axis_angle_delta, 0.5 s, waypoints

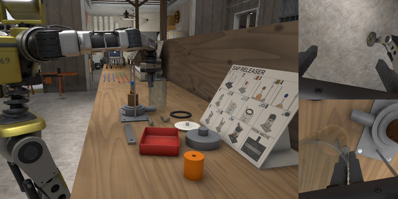R 594 -144 142, -1 0 -100, -100 7 1, 5. L 160 553 252, 0 0 -100, 0 -100 0, 110. Base. Camera -244 -986 342, 68 70 -23, 71 -70 -1

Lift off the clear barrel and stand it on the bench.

right position: 0.0 0.0 -1.0; rotation: 0.14 -0.98 -0.14 0.3; gripper: 0.0
left position: 0.0 0.0 0.0
base: 0.0 0.0 0.0
